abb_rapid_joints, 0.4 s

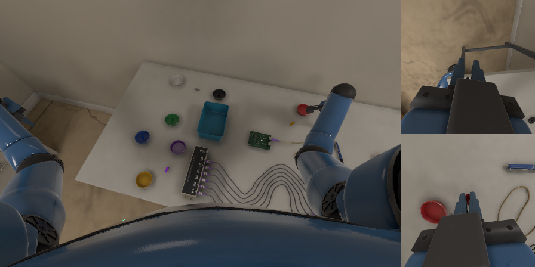R joints 41 32 64 -10 -86 46, 492 -624 48, 2 -24 -97, -100 -5 -1, 9. L joints 42 42 70 0 -107 11, 525 621 181, 8 7 -99, 80 -60 2, 19. Torso joints 695. Base. Head -6 62. Camera 94 -7 802, 47 -5 -88, -10 -99 0
T_ROB_R: MoveAbsJ [41.0,31.6,64.2,-9.7,-85.9,45.9], vmax, fine, tool0;
T_ROB_R: g_MoveTo 9.0;
T_ROB_L: MoveAbsJ [42.4,42.3,70.3,0.2,-106.5,10.9], vmax, fine, tool0;
T_ROB_L: g_MoveTo 19.0;
Set_torso [695.5];
Set_base [0.0,0.0,0.0];
Set_head [-6.0,62.0];

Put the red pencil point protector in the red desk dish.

T_ROB_R: MoveAbsJ [36.9,34.0,63.6,-8.7,-84.3,35.9], vmax, fine, tool0;
T_ROB_R: g_MoveTo 0.0;
Set_head [-5.8,62.0];
